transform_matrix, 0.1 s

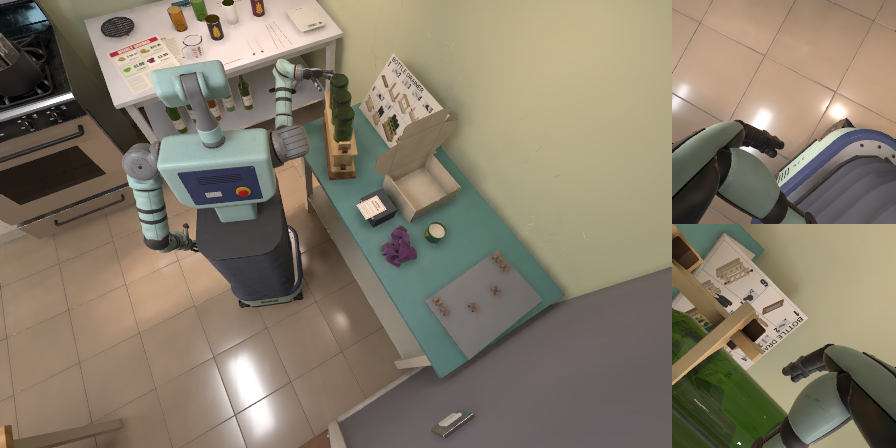R 453 -414 1061, -80 -60 0, 60 -80 0, 81, tips 13 -10 103, 18 86 105, 3 89 106. L 33 268 468, 15 -77 -62, -1 -63 78, 81, tips 13 10 103, 18 -89 104, 3 -90 105. Base. Camera -664 -241 2036, 42 -10 -90, -15 -99 4
right matrix: -0.001 0.598 -0.802 0.453 -0.005 -0.802 -0.598 -0.414 -1.000 0.004 0.004 1.061; gripper: 0.081; thumb: 0.013 -0.010 0.103; index: 0.018 0.086 0.105; middle: 0.003 0.089 0.106
left matrix: 0.989 -0.011 0.147 0.033 0.107 -0.626 -0.773 0.268 0.100 0.780 -0.618 0.468; gripper: 0.081; thumb: 0.013 0.010 0.103; index: 0.018 -0.089 0.104; middle: 0.003 -0.090 0.105
base: 0.000 0.000 0.000

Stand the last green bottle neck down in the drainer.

right matrix: -0.001 0.598 -0.802 0.469 -0.005 -0.802 -0.598 -0.402 -1.000 0.004 0.004 1.069; thumb: 0.013 -0.011 0.103; index: 0.018 0.089 0.104
left matrix: 0.989 -0.012 0.147 0.033 0.107 -0.627 -0.772 0.268 0.102 0.779 -0.618 0.468; middle: 0.003 -0.089 0.105
